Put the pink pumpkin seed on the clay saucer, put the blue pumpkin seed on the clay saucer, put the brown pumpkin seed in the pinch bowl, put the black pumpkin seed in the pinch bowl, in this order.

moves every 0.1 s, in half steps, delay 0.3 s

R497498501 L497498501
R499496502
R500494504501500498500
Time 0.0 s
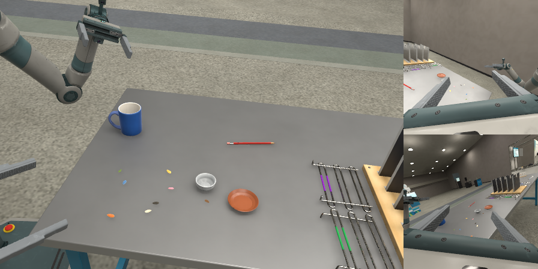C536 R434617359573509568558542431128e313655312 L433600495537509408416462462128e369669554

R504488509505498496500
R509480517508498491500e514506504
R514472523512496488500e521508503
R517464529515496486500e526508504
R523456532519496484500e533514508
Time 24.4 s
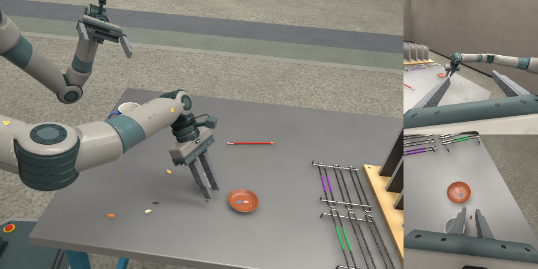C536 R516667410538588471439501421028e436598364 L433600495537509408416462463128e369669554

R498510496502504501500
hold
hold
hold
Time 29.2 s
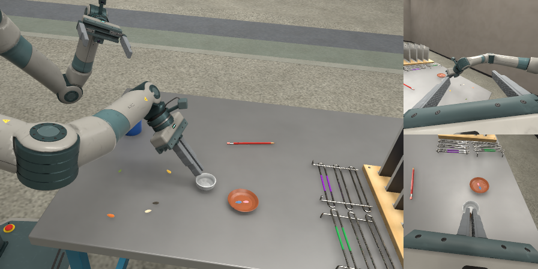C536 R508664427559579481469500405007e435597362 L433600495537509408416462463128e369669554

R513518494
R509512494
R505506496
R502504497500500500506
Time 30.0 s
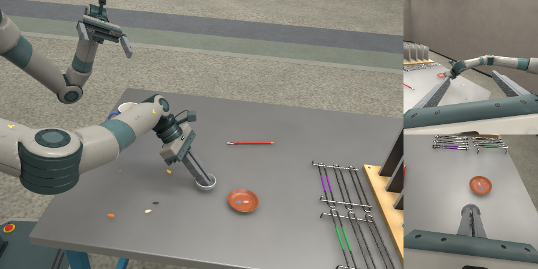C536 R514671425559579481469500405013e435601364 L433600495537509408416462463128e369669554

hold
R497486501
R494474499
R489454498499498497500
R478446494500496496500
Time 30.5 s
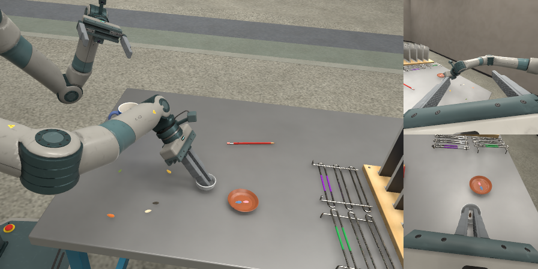C536 R514671425558579481469500405013e435601364 L433600495537509407416462463128e369669554

R455452482498488492500e492472448
R431470468497480489515e482478421
R409488454495474485500e469494400
R398498448497472482500e460504392
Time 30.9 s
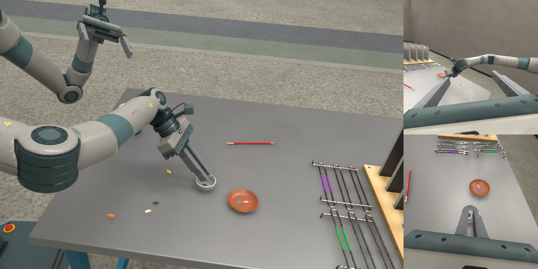C536 R511663425561577483472501404013e435596360 L433600496537509407416462463128e369669554

R392504447497470482500e451516388
R391508448499468483500e445514390
R395512449499470483500
R405518452500472484500
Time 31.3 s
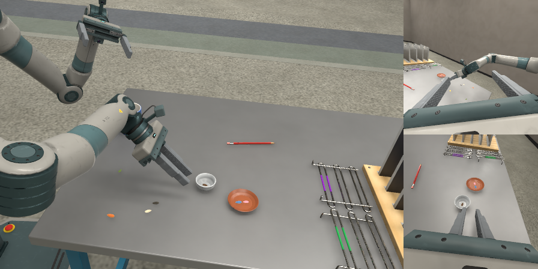C536 R495662417571570492488500401028e429596342 L433600495537509407416462463128e369669554

R434528462501478487500
R463534476501484491500
R487532487499490495500
R499524495499496497500
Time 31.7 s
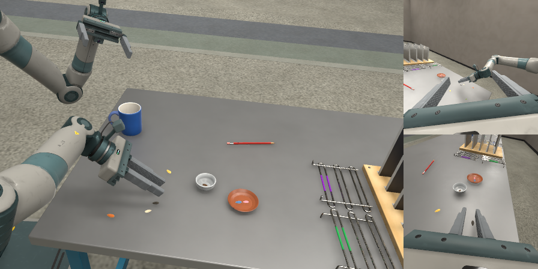C536 R479664409578563504505500400028e418599325 L433600495537509407416462463128e369669554

R501512498
hold
hold
hold
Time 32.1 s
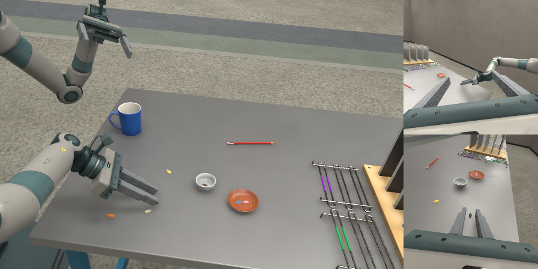C536 R478669407579561507509500400028e415603322 L433600495537509407416462463128e370669554

R500500500500500500497
R503504499500498500496
R505506499
R507508500500498500497
R505508499
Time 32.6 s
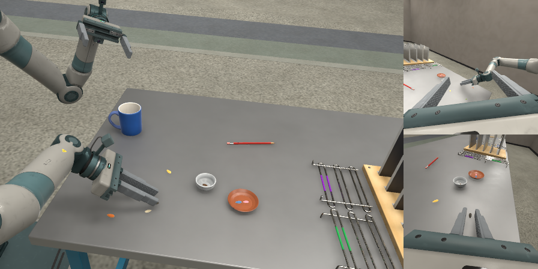C536 R478670407579561507509500400024e415603322 L433600495537509407416462463128e370669554

R503508499500500500497
R501508498
R500506500500500500497
R500506500
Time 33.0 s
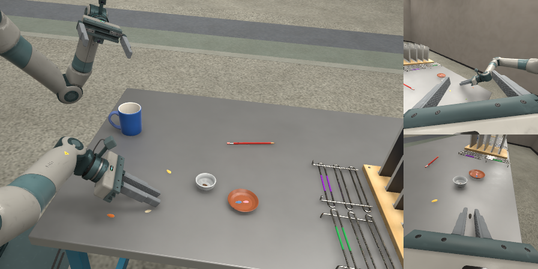C536 R479671407579561508510500400018e415603322 L433600495537509408416462463128e369669554

R500506500
R500506500
R498498499
hold
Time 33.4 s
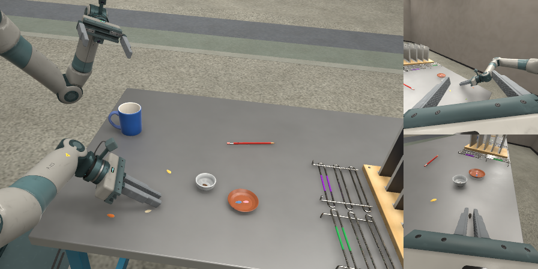C536 R480673407579561508510500400015e415604323 L433600495537509408416462463128e369669554

hold
hold
hold
hold
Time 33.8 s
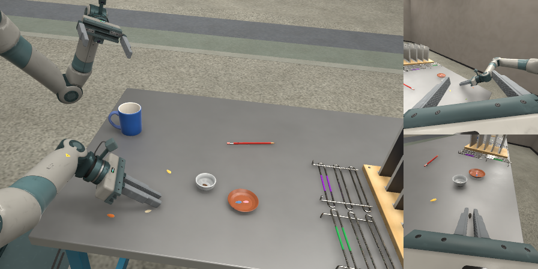C536 R480673407579561508510500400015e415604323 L433600495537509407416462463128e369669554

R497498501501500498497
hold
R497500501500500500497
hold
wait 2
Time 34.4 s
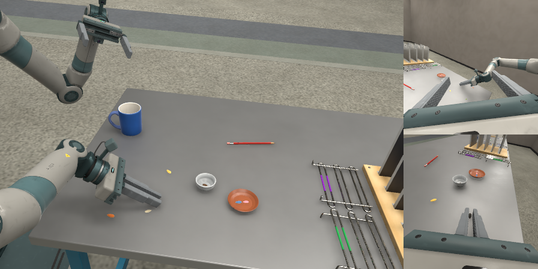C536 R480673407579561508510500400009e415604322 L433600495537509407416462463128e370669554

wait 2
R500488500500502500500
R502472504500506504500
R520452517499516509500
R541440532501526514500
R566446554500532519500
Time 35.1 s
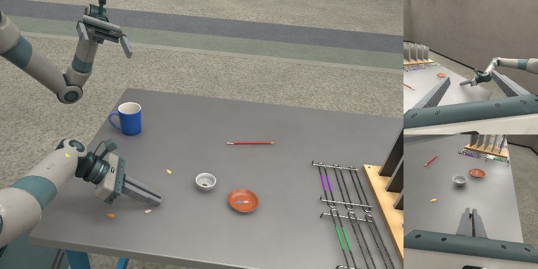C536 R480672407579561507509500400009e416604323 L433600495537509408416462463128e370669554

R581460567501536522500
R588472574502538524500
R587478573503538523500
R573486561505532519500
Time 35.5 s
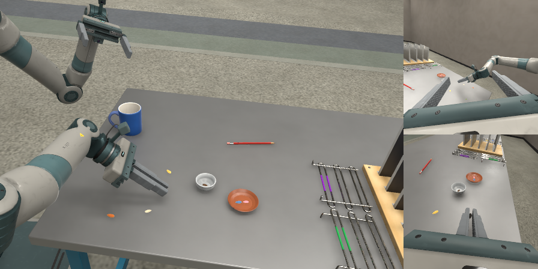C536 R488664413573568496495500400009e426597337 L433600495537509408416462462128e370669554

R558492544503524514500
R539500524503514507500
R524502510
R512504500
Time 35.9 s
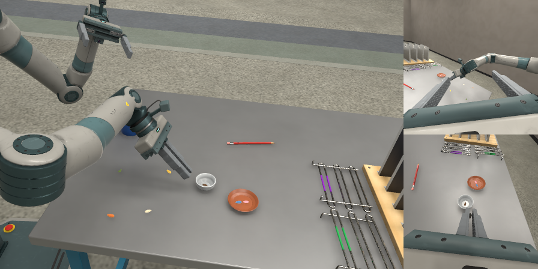C536 R502661425561577483474500404009e435595358 L433600495537509408416462463128e370669554

hold
R501500498500500500500
hold
hold
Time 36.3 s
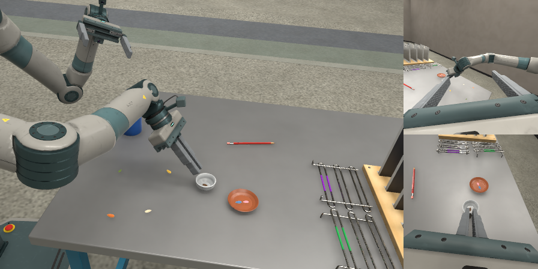C536 R507661427559579481469500405009e435595362 L433600495537509408416462463128e369669554

hold
R504508498
R509518496
R516530493
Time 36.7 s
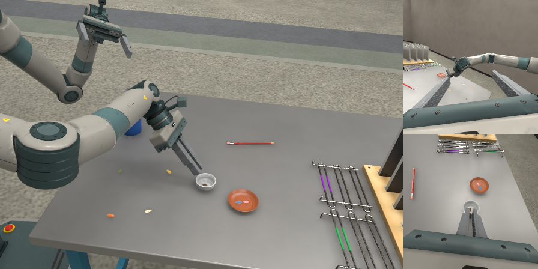C536 R507662427559579481469500405009e436595362 L433600495537509408416462463128e369669554

R520534491
R520532491
R516526493
R511518493
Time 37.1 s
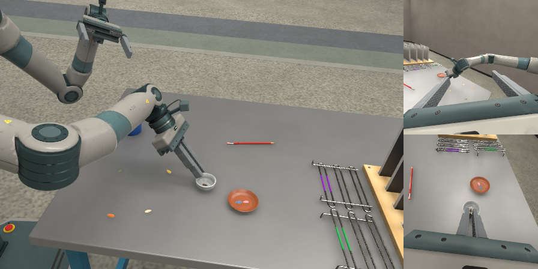C536 R509666427559579481469500405009e435598363 L433600495537509407416462463128e369669554

R508510495
R504504498
R501502498501500498504
hold
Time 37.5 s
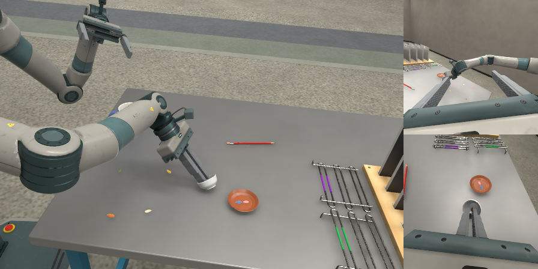C536 R512670426559579481469500405009e435600364 L433600495537509407416462463128e369669554

hold
R498498499500500500500
hold
hold
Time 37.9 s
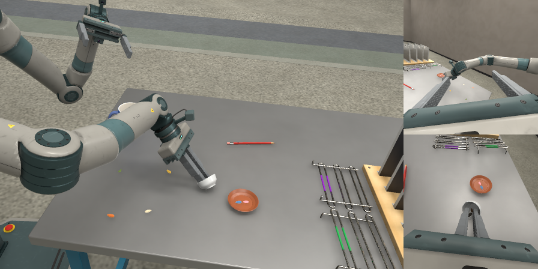C536 R512670426559579481469500405013e435600364 L433600495537509407416462463128e369669554

hold
hold
R499498497
R500496496
R501494494
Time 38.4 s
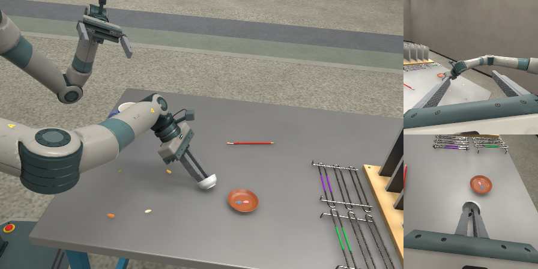C536 R512670426559579481469500405013e435600364 L433600495537509407416462463128e369669554

R502494492
R504492493
R505492491
R505490491
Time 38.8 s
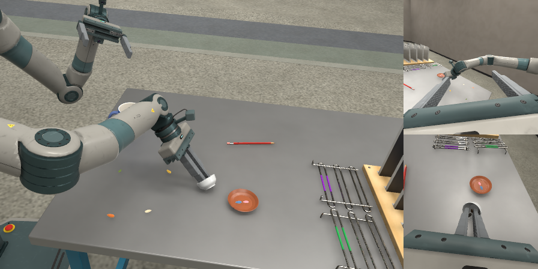C536 R513670425559579481469500405013e435600363 L433600495537509407416462463128e369669554

R503492490
R503492490
R502492492
R503494495
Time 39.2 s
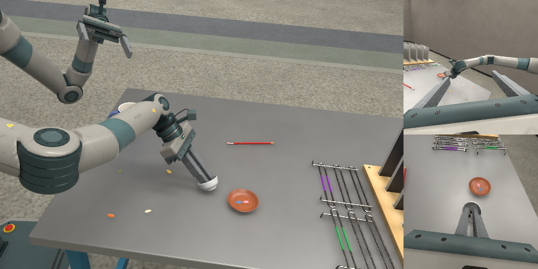C536 R514669424559579481469500405013e435599363 L433600495537509407416462463128e369669554

hold
hold
hold
hold
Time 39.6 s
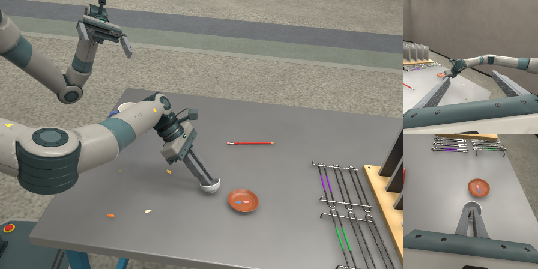C536 R515668423559579481469500405013e435599362 L433600495537509407416462463128e369669554

R498496496
R500494496
R501492494
R501492494
